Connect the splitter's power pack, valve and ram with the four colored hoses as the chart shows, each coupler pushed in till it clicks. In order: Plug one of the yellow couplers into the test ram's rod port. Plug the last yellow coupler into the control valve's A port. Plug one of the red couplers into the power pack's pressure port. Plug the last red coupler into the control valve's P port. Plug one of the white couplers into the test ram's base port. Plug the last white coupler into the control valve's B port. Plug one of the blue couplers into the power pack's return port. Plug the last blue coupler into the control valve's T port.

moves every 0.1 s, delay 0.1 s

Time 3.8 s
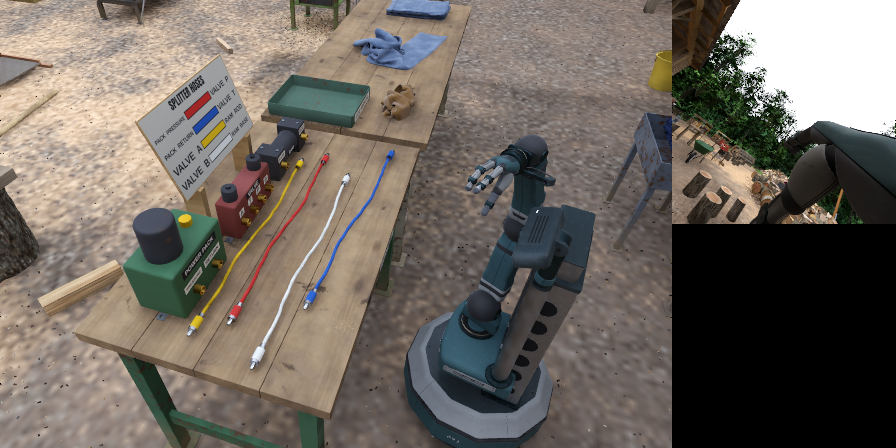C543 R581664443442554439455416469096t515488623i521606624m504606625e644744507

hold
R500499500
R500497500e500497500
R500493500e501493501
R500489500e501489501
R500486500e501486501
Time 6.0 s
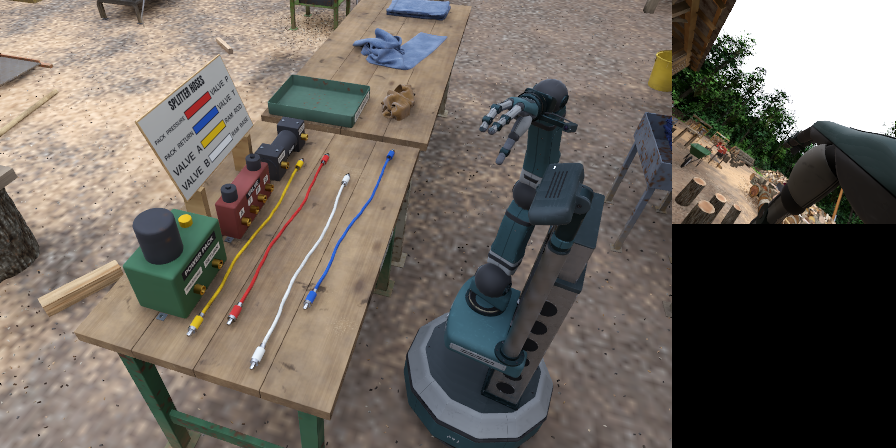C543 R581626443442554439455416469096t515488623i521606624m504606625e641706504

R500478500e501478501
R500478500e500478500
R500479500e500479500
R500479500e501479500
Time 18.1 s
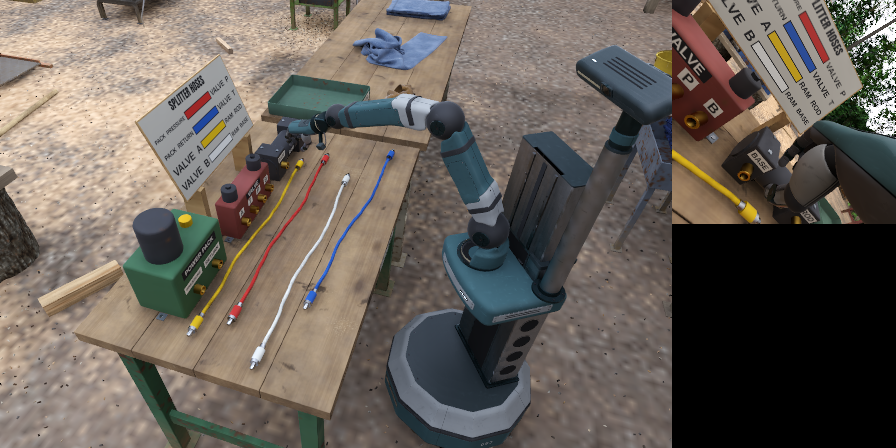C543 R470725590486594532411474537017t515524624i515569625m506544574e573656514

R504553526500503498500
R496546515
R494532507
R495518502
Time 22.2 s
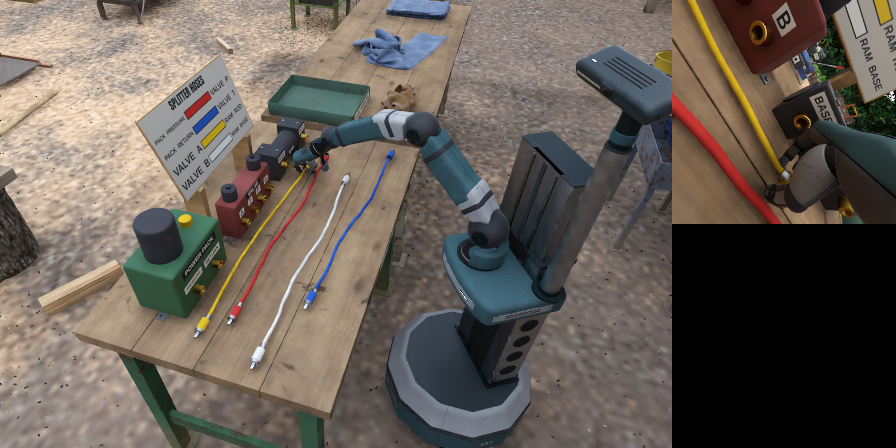C543 R475758598507593537402499522018t515524624i515569625m506544574e562669526

hold
hold
R500500501500500500500
hold
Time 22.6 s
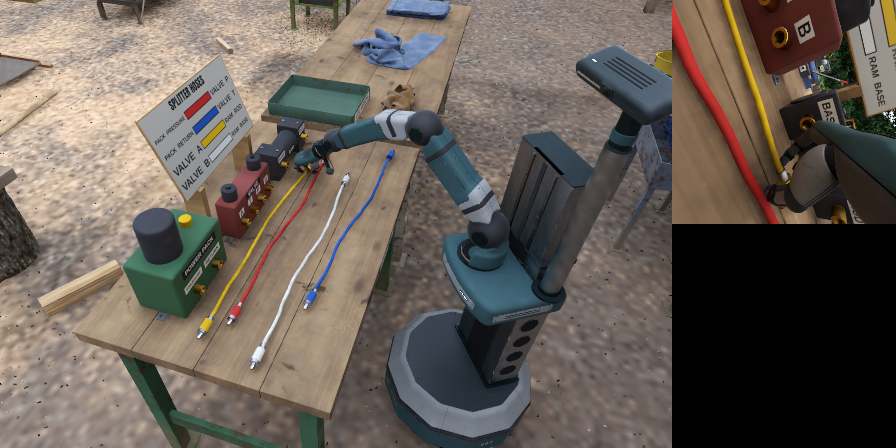C543 R476758598507590543401500515018t515524624i515569625m506544574e562669526

hold
hold
R499502500503497500500
R498503501507494499500
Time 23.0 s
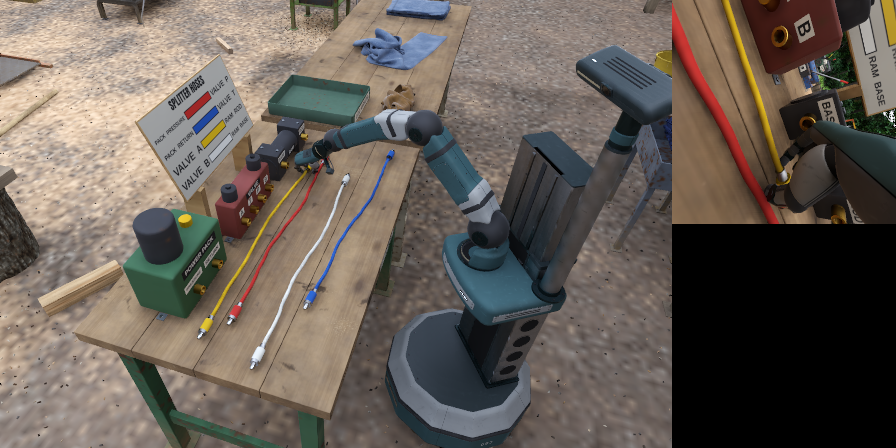C543 R476758598507590543401500515018t515524624i515569625m506544574e562669526

R498504501507493499500
R499504501506495499500
hold
hold
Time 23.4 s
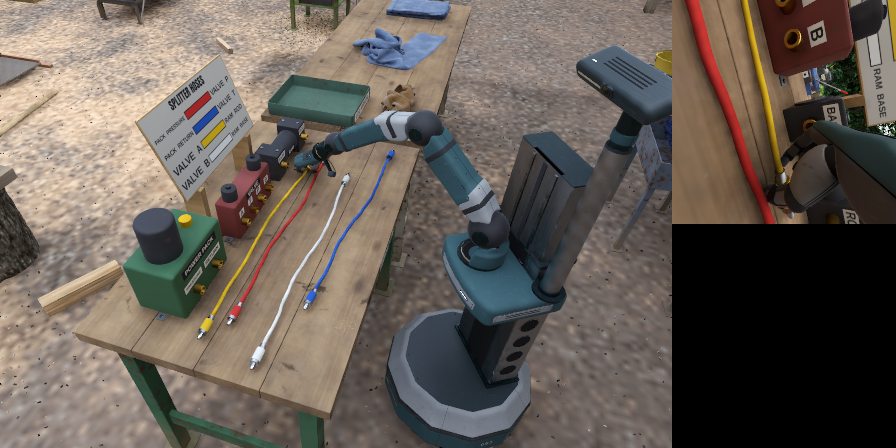C543 R475759599504586551400500508017t515524624i515568625m506544574e562669526

Ri499502501
Rt501501501
Rt501504501i500497501
R500501501i500495500
R500499501t501506500i501493500
Rt501507499i501492499
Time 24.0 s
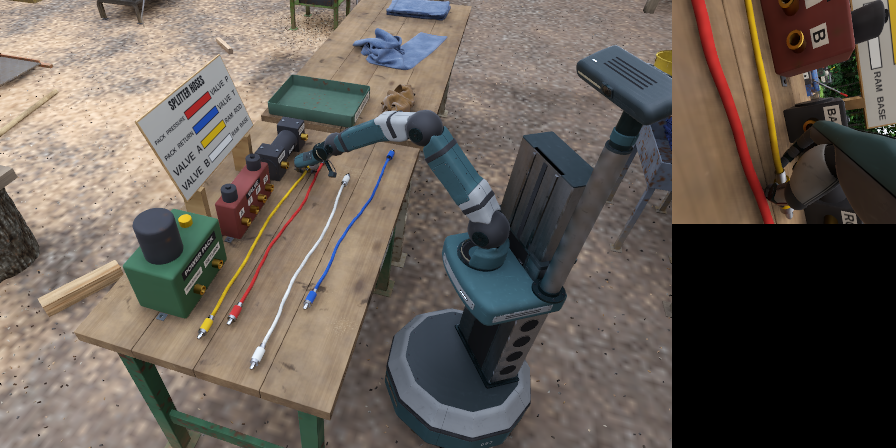C543 R475759599503585552400500507015t515525625i515567626m506544574e562668525

R500499500500500500500t500507500i500494500
Rt500505500i500494500
Rt500504500i499500500
Rt500502499i501497499
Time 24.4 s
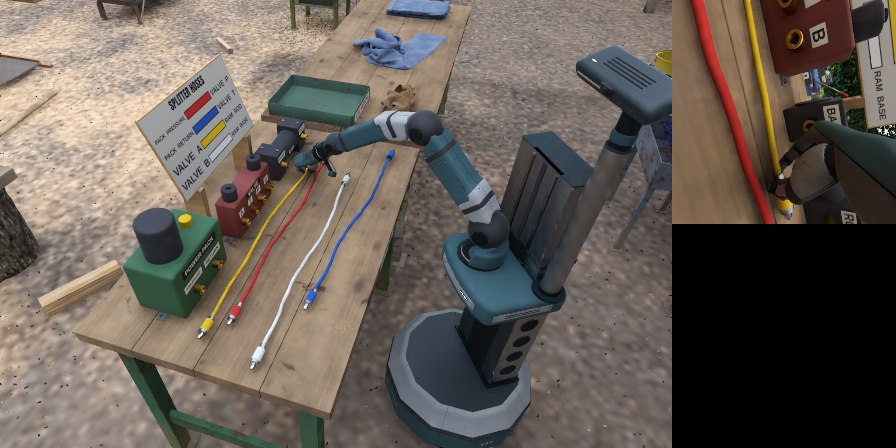C543 R475758599504585552400500507005t515532625i515560626m506544574e562668525

Rt501513496i502486495m500500498
Rt502524490i505474489m500500497
Rt503532485i506468484
Rm500500497
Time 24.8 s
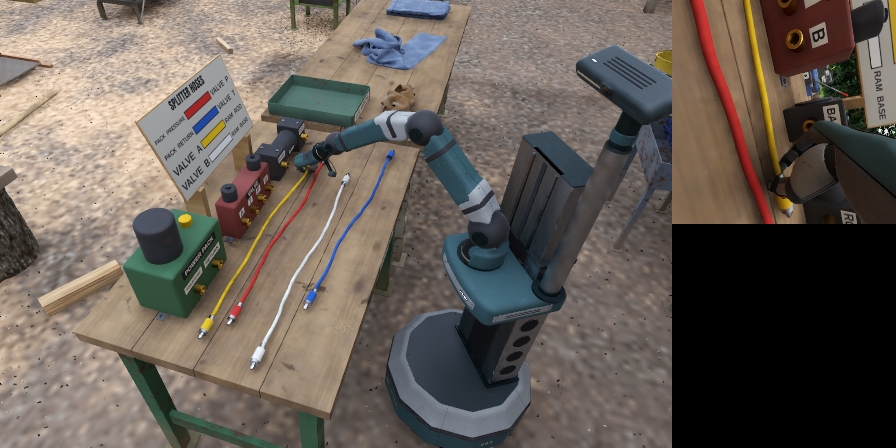C543 R475758599504585552400500507002t516534624i516558625m506544573e562668525

Rm500500497
Rm500500497
Rt503531486i506469484m500500497
hold
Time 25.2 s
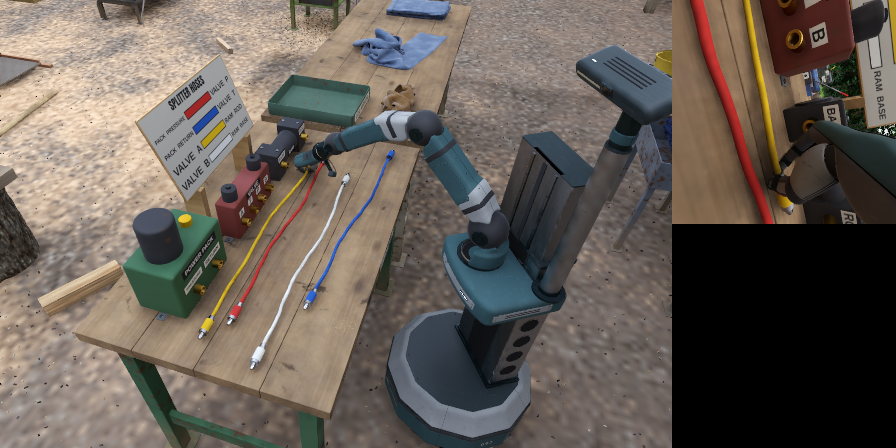C543 R475758599504585552400500507001t516535624i516558625m506544569e562668525

Rm500500497
R500498500
R500491500
R500482501501499499500m500500497
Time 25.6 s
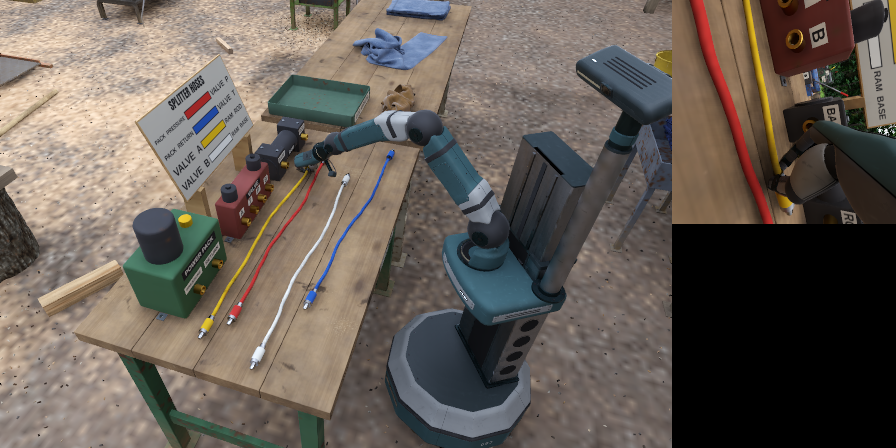C543 R475758599504585552400500507001t516535624i516558625m506544567e562668525

R503477503504494495500
R507477506508489490500
R510481510511483485500m500501498
R513487513513479481500
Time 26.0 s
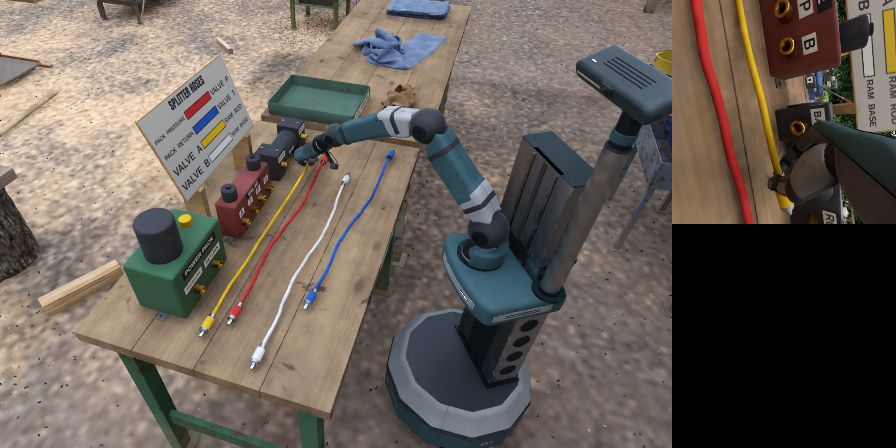C543 R477749601505581559401509496001t516535624i516558625m506544564e565665524

R515493515514477479500
R517496517514476479500
R519498519514475480500
R520499520513475480500
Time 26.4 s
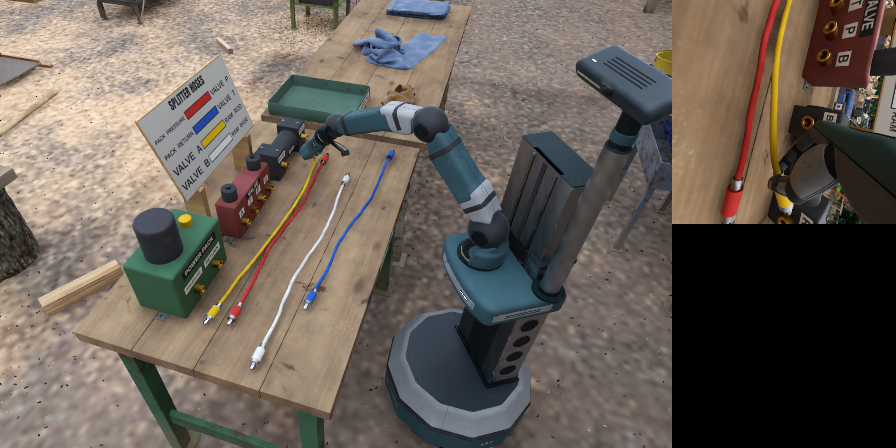C543 R483745608504566575414541470002t516535624i516558625m506545563e566666526

R521500521512474479500
R523501523511474479500
R524501524511474480500
R524501525510473481500
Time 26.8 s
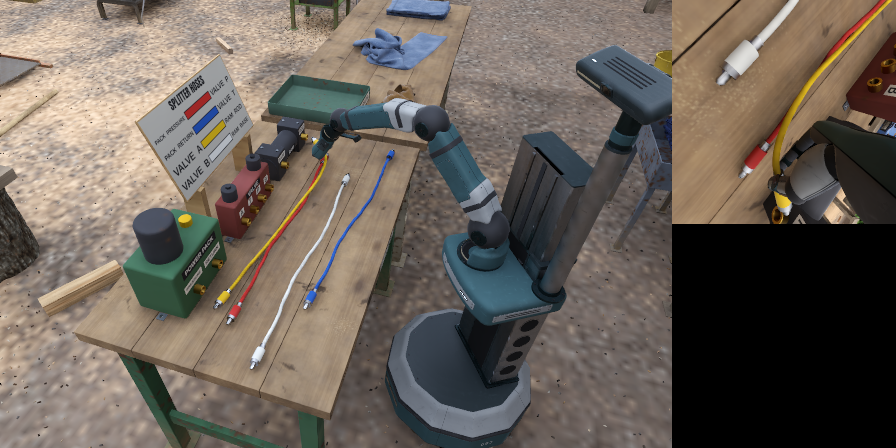C543 R491745617492552585445569452002t516535624i516558625m506545563e568667529

R523501525509473481500
R521502526507474482500
R513504524505478485500
R503505521504483489500
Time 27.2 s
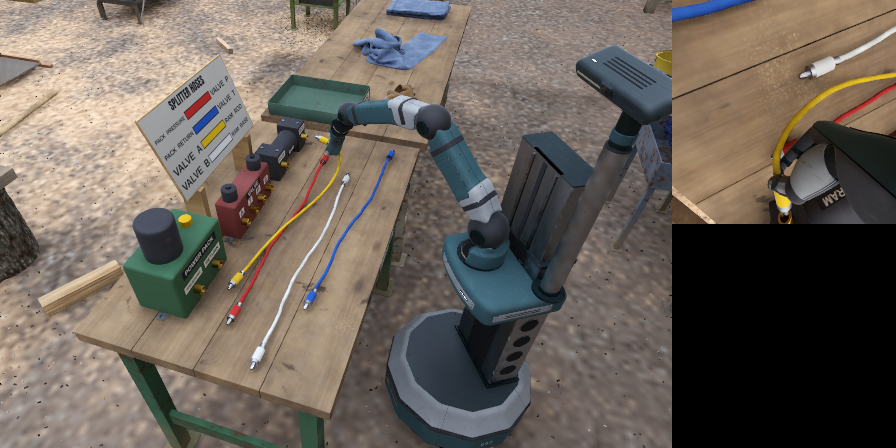C543 R499746627473547584485584448002t516535624i516558625m506545563e569670535

R494506515502489494500
R490504510501495497500
R492502504
hold
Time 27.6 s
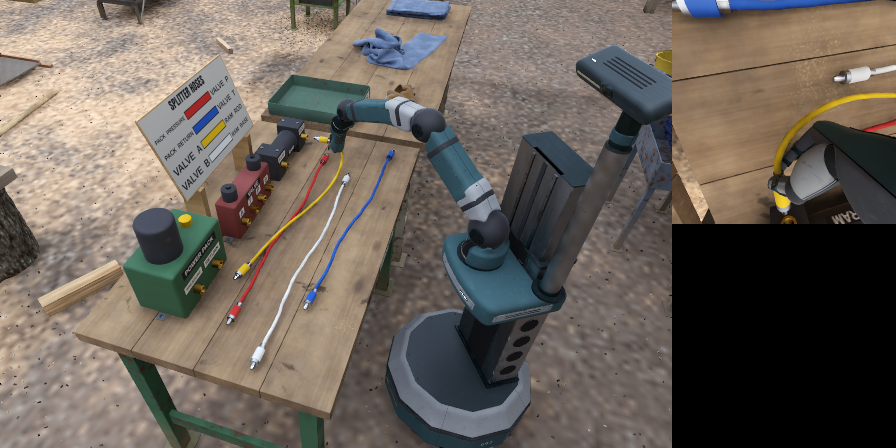C543 R496748633465548581499586449002t516535624i516558625m506545563e567675539

R500500500500500500500
R500500500
hold
hold
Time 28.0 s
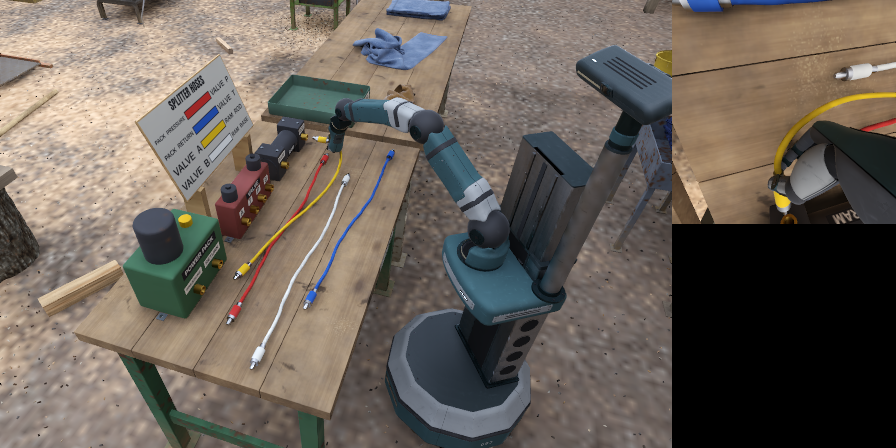C543 R496748633465548581499586448002t516535624i516558625m506545563e566676539

hold
R499499499
hold
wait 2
R494500502501498500500
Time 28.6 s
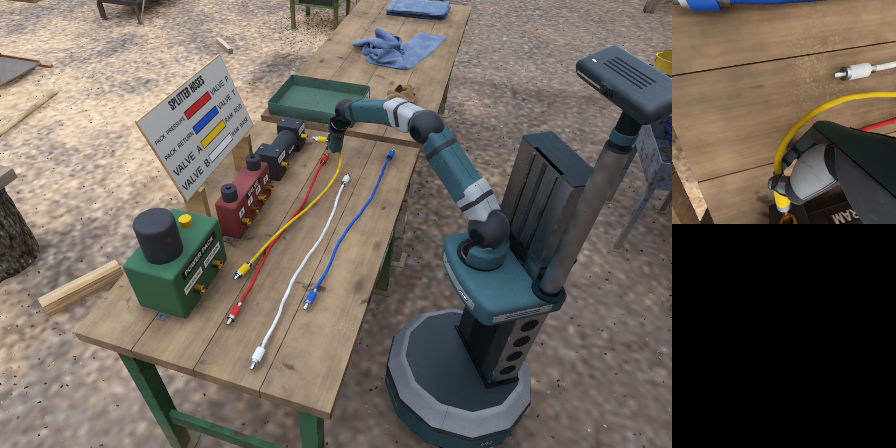C543 R496748632465548581499586448002t516535624i516558625m506545563e566676539

R489500504502496500500
R486500505
R487500504501498500500
R488500504
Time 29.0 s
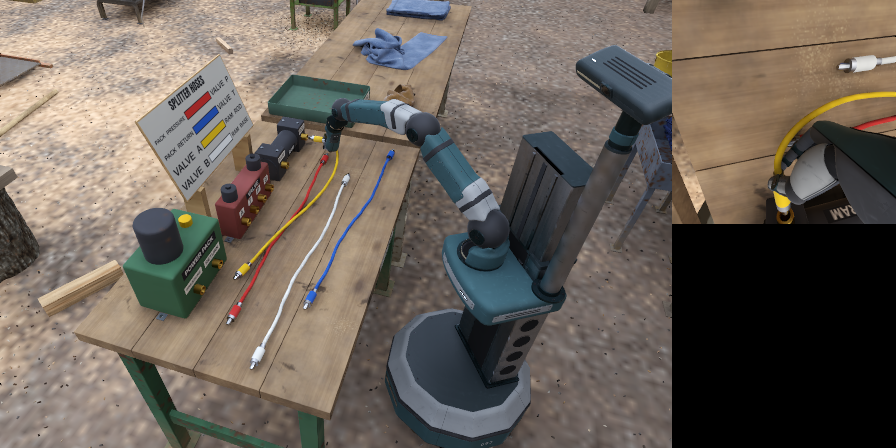C543 R491748634462547580501587450002t516535624i516558625m506545563e564680540

R489500503
R490499504500500500500
R488498504
R488499505500500500500
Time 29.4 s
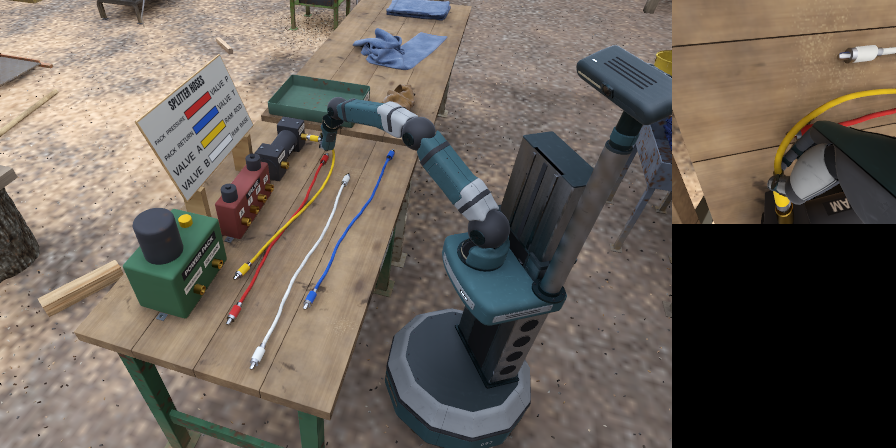C543 R488748636462547580501586449001t516535624i516558625m506545563e562684542

R486498505
R483499505500500501500
R483500505
R486498504
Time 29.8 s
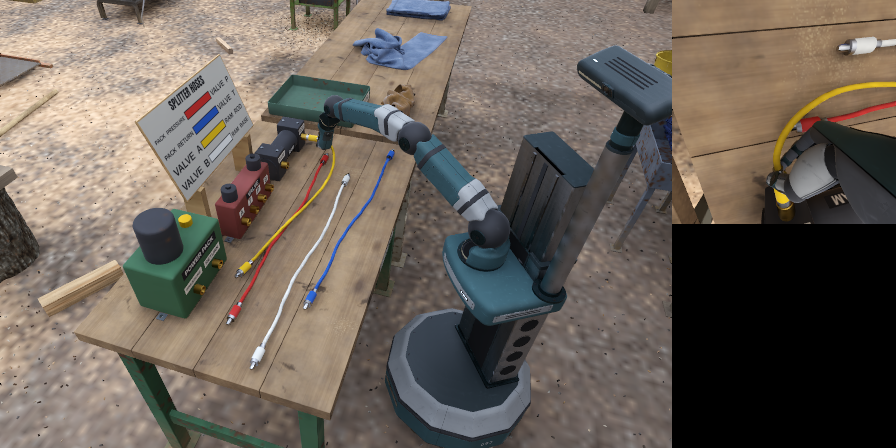C543 R485748637463548579501586448000t520538623i516559626m506545563e560688544

R487500504
hold
hold
R492500502
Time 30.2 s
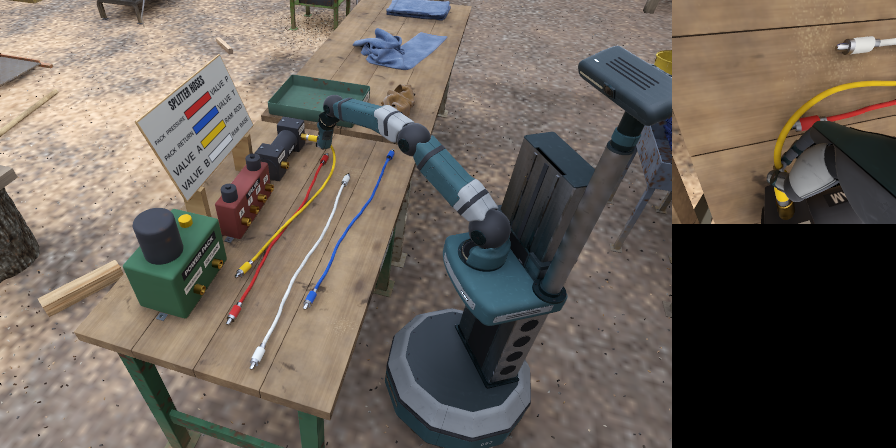C543 R485747637463549579501585448000t521539623i516561626m506545562e559690544

R496500500
R500501499501500501500
R503500498
R503500498500501501500
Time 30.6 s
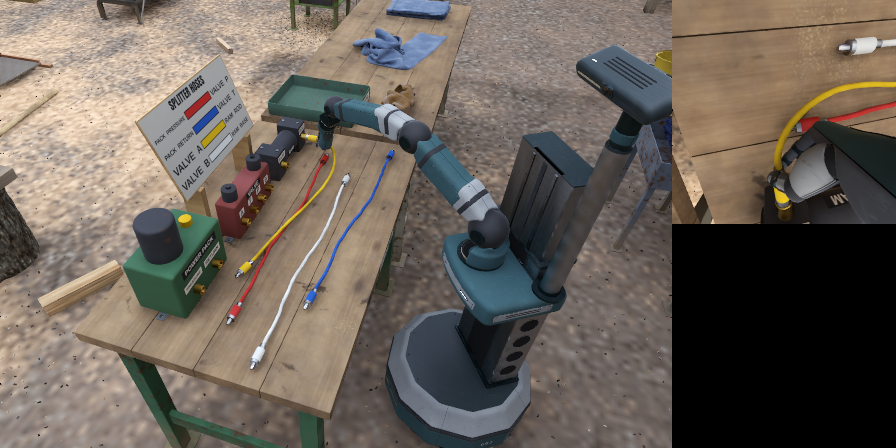C543 R486748637462547580500586449000t519538623i515560626m506545562e560686543

hold
hold
R500500498t501527487
R501500499t500518492i505475489m500500502
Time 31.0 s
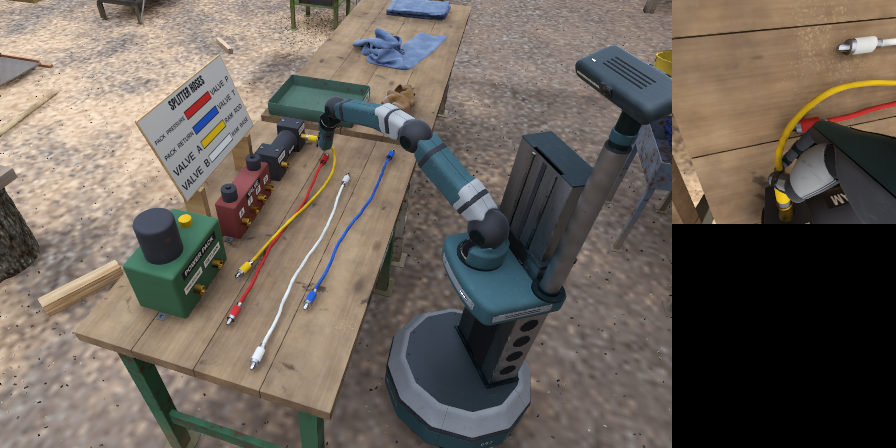C543 R486748637463547580499586449000t518538623i515560626m506545562e561686543

R500500499t498500499i502494497m500499506
R501499498t497488501i500508499m500497508
R502494492t497486501i500510499m500499509
R503489486t497486501i499511500
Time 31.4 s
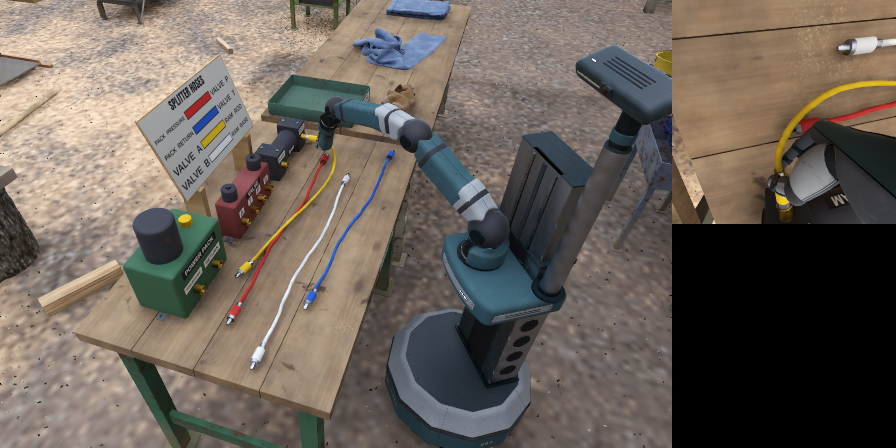C543 R486747636463547580499586449009t516530624i516565625m506543570e561684542

R501484479499503502500t499493500i499506500
R498481474497507504500t500498500i500501500m500500502
R492476466494516509500t500501500
R486475458490524513500
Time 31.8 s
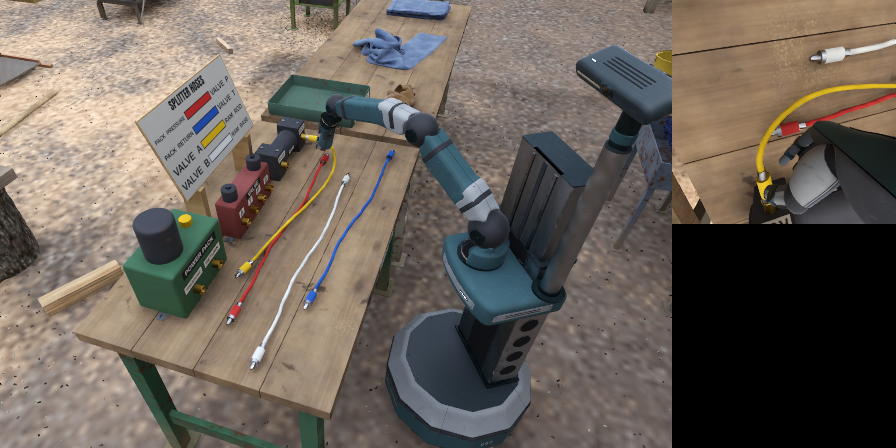C543 R486741627466548581492584447019t515523624i515571625m506543574e563677537

R480480448488527515500
R476486439487527516500
R474492435486525516500
R474495433486523515500
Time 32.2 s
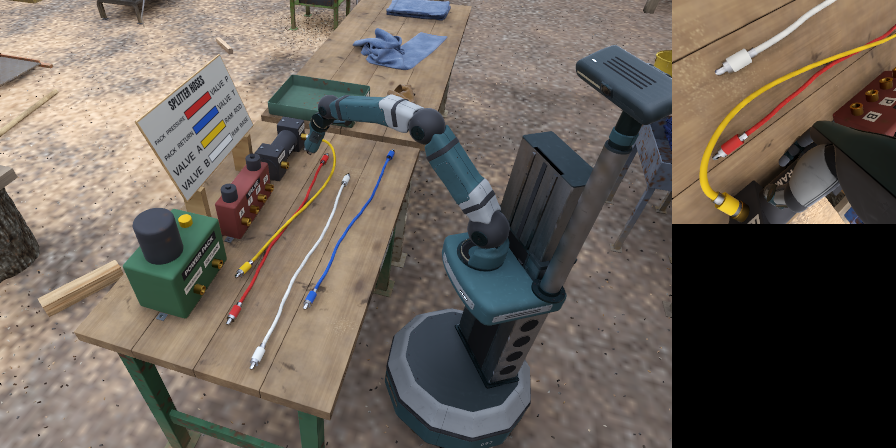C543 R479733605486556581454569444018t515524624i516570625m506543574e564668526

R474498433485522514500
R475498433484521513500
R475498433484521513500
R475499433483521513500
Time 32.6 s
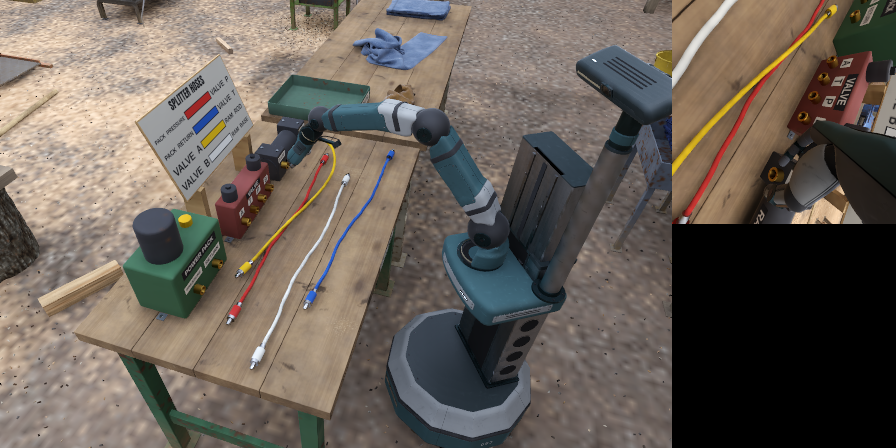C543 R469733578498571571425546451018t515524624i516570625m506543574e564661515

R475498434482521512500
R475499434481520512500
R475499434481520511500
R476498434480520511500
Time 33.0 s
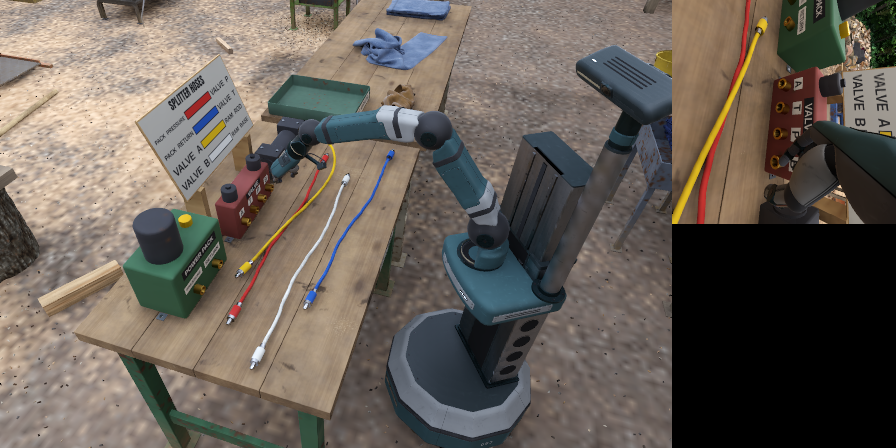C543 R458733548502588547406518471018t515524624i516570625m506543574e564658505

R476499434479520510500
R477499434478520510500
R477501434477520509500
R477503435476521509500
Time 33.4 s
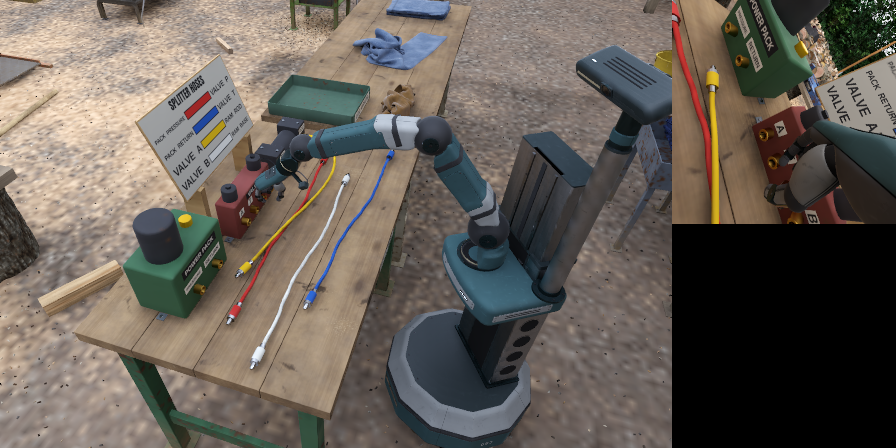C543 R448733520498598519400499497018t515524624i516570625m506543574e562658498

R479509439475522508500
R481515443474523507500
R483522450473524507500
R486526458474523506500
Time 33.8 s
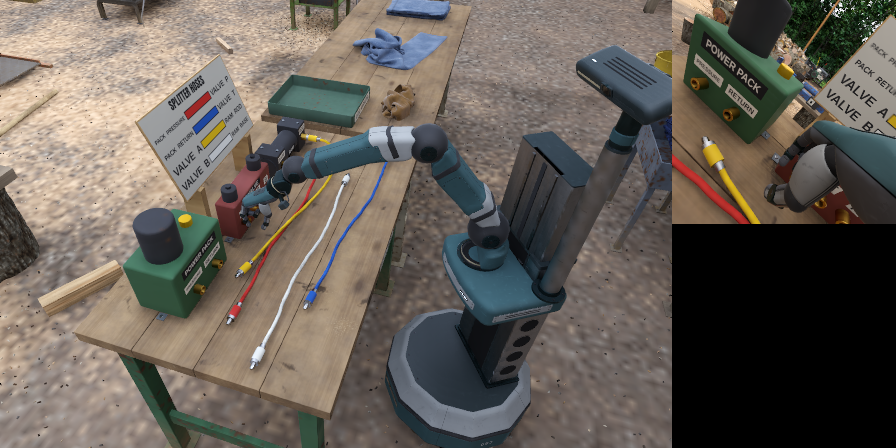C543 R441737499490599489404494526018t515524624i516570625m506543574e559660493

R490526469478519505500
R493521478484514504500
R496515487489509502500
R498508493494505501500
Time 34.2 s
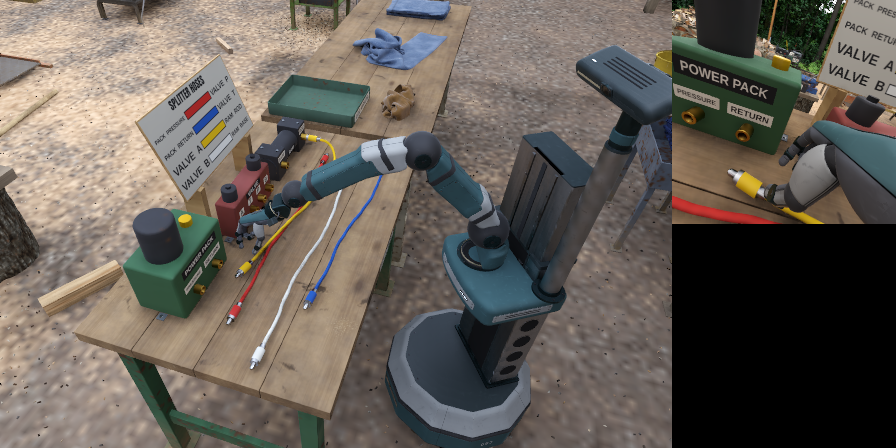C543 R436747486478591466414499550018t515524624i516570625m506543574e555663490

hold
hold
R500500500500500500500
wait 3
R500507501
R499514501
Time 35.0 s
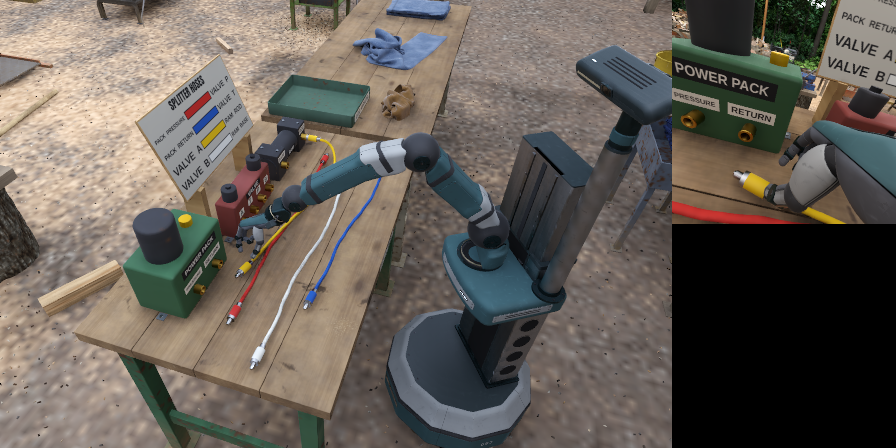C543 R436748485477590463415500553018t515524624i516570625m506543574e553664489

R499517501
R499515500
R499513501
R498510501
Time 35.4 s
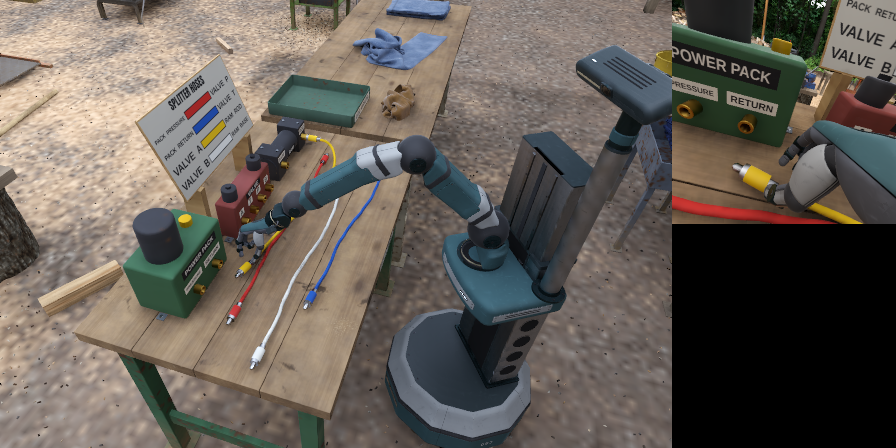C543 R436755485477590463415500553018t515524624i516570625m506543574e551667489

R497508502
R497507502500501500500
R497505502
R499501501
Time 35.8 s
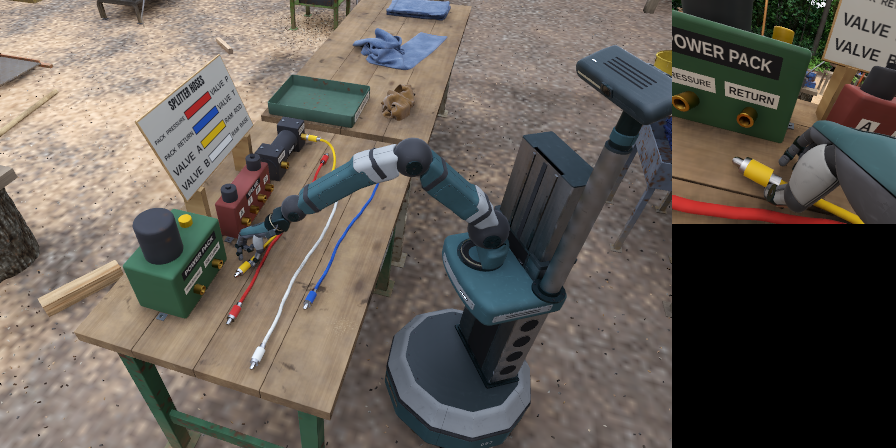C543 R434758486477590463415500553018t515524624i516570625m506543574e549668490

hold
hold
R500500500500500500500
Rt500504500i500497500
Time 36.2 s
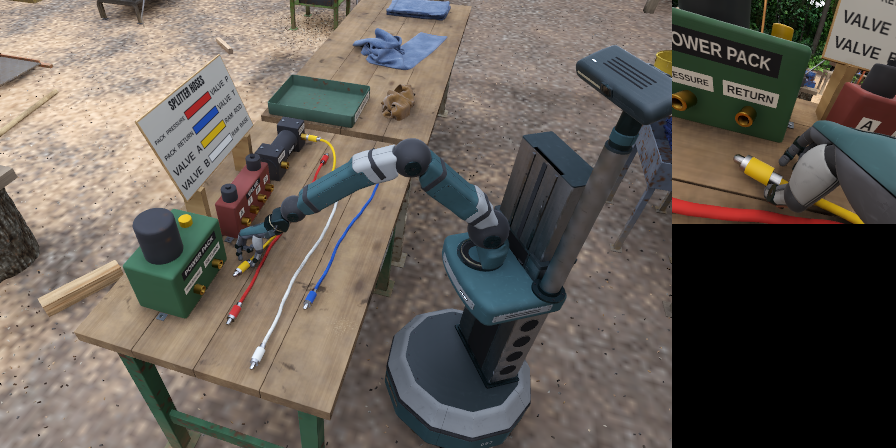C543 R434758486477590463415500553018t515524624i516570625m506543574e549668490

hold
Ri500497500
Rt500504500i500497500
Ri500497500
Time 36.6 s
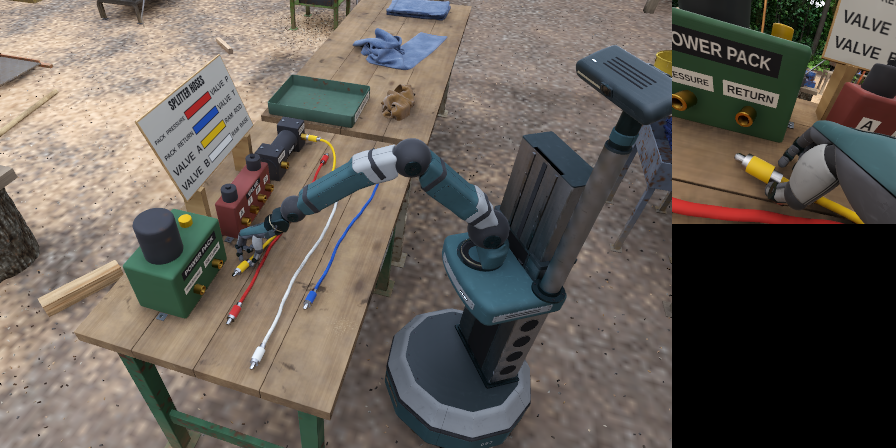C543 R434758486477590463415500553013t515527624i516568625m506543574e549668490

Rt500503500i500496500
Rt500503500
Rt500503500i500496500
Rt500503500i500496500
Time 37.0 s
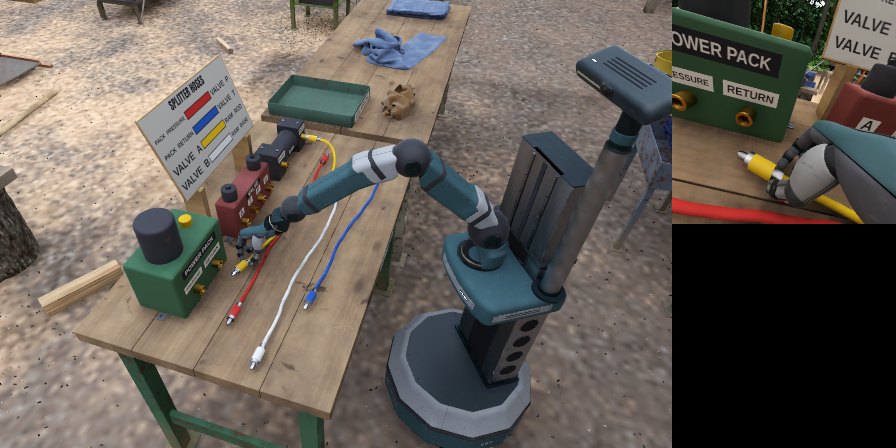C543 R434758486477590463415500553008t515530624i516564625m506543574e549668490

Rt500504500i500496500
Rt500504500i500496500
Rt499499500i500495500
Rt500509497i501491497m500500499
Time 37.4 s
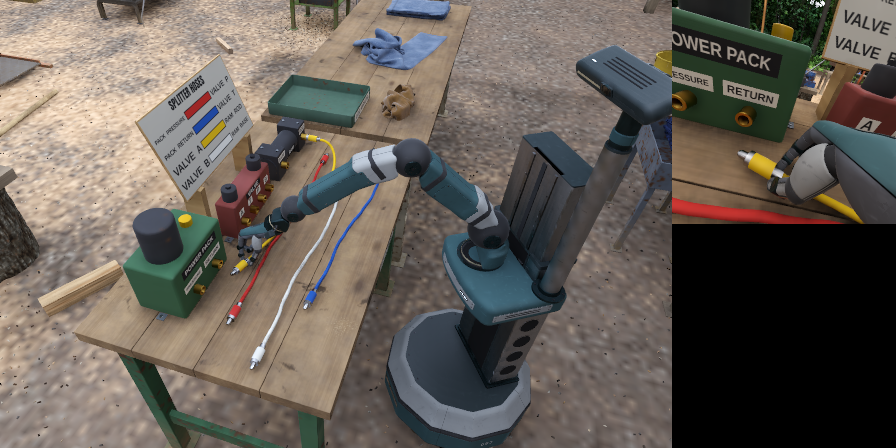C543 R434758486477590463415500553004t515533625i516561626m506543574e549668490

Rt502521492i504480491m500500497
R500500500t504532485i506472485
Rt504531486m500500497
Rm500500497
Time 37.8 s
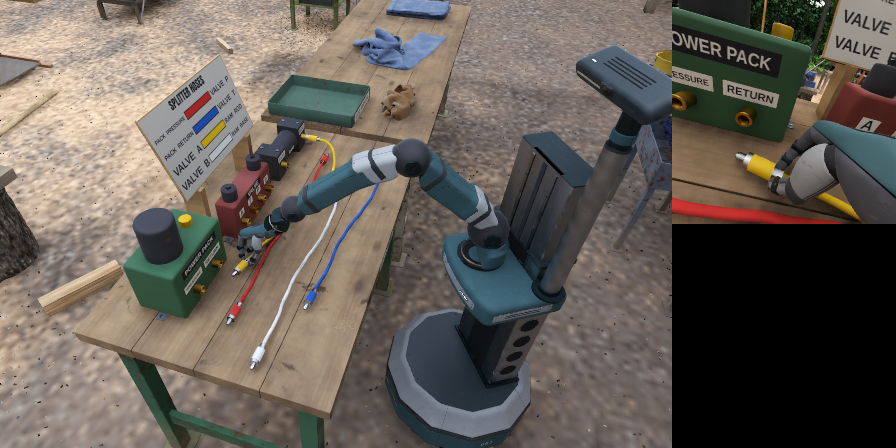C543 R434758486477590463415500553001t515534624i517558625m506543572e549668490

Rm500500497
Rm500500497
hold
Rt505530486m500500497
hold
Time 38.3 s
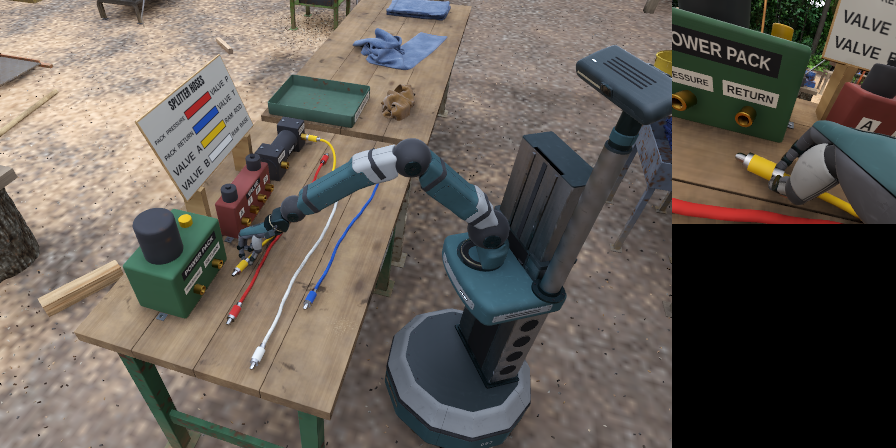C543 R434758486477590463415500553001t515535624i516558625m507544567e549668490

hold
Rm500500497
hold
hold
Rm500501499
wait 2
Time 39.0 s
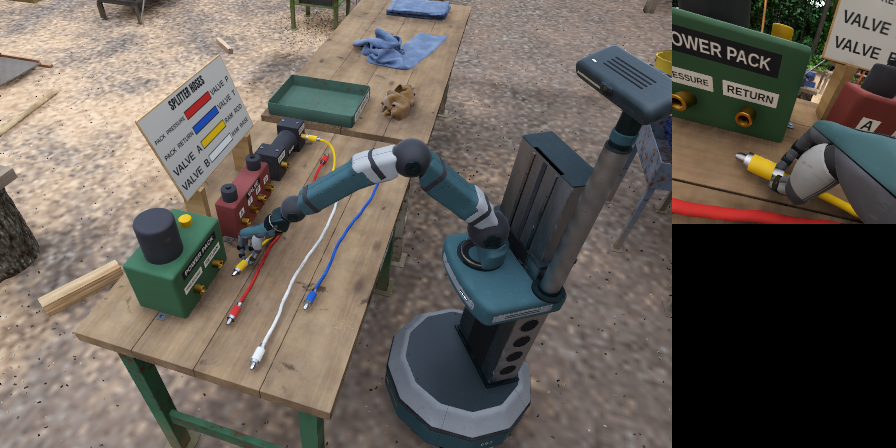C543 R434758486477590463415500553001t515535624i516558625m507544563e549668490

R500491500
R501482501499501500500
R505475504495506498500
R509475508490512496500
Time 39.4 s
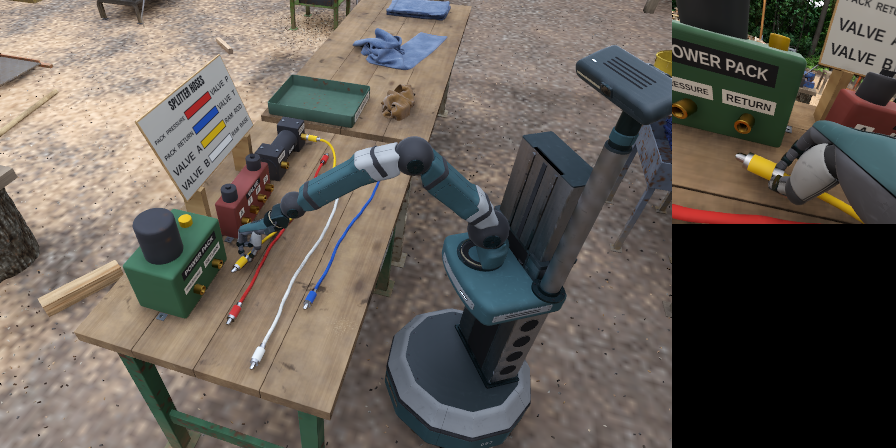C543 R435754486476590462416501555001t515535624i516558625m507545563e550667490

R513479512485519494500
R517486515481524493500
R520492517480527492500
R522495518481528492500
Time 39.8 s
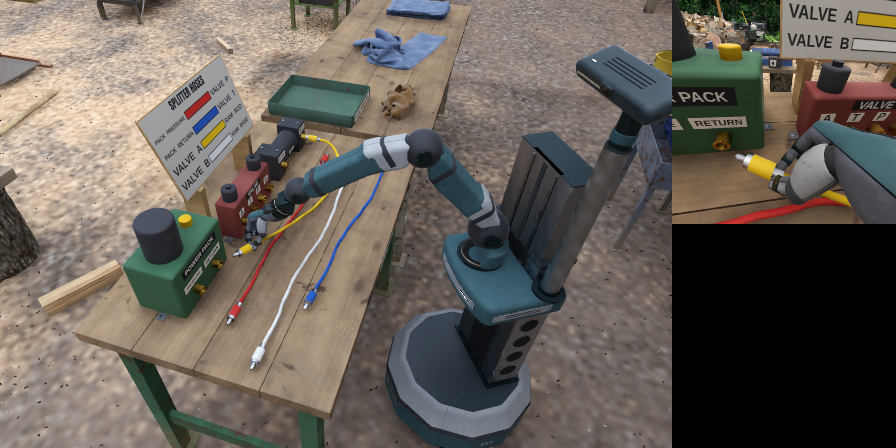C543 R440746491471582450436522574001t515535624i516558625m507545563e556662491

R523497519482528492500
R523499519482529493500
R524500520483530493500
R525501520484529493500
